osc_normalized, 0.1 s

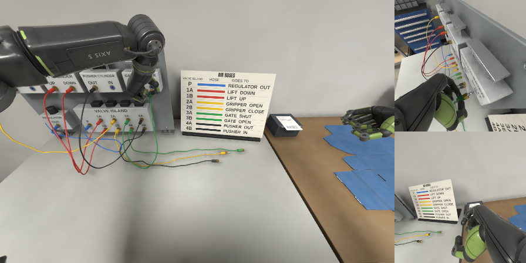R 413 -438 1087, 15 77 -62, 98 -18 1, 15, tips 17 25 106, 17 68 107, 6 43 74, -10 40 66, -21 39 59. L 584 157 1109, 42 -26 -87, 0 -96 28, 1, tips 19 -34 106, 19 -55 108, 7 -46 62, -10 -43 56, -22 -42 51. Base. Camera 107 -4 1344, 76 -1 -65, -2 -100 0

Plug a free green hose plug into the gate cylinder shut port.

[0.000, 0.000, 0.000, 0.000, 0.000, 0.000, 0.68, 0.000, 0.000, 0.000, 0.000, 0.000, 0.000, 0.000, 0.000, 0.000, 0.000, 0.000, 0.000, 0.000, 0.000, 0.000, 0.024, 0.000, 0.000, 0.000, 0.000, 0.000, 1.00, 0.000, 0.000, 0.000, 0.000, 0.000, 0.000, 0.000, 0.000, 0.000, 0.000, 0.000, 0.000, 0.000, 0.000, 0.000, 0.000, 0.000, 0.000]
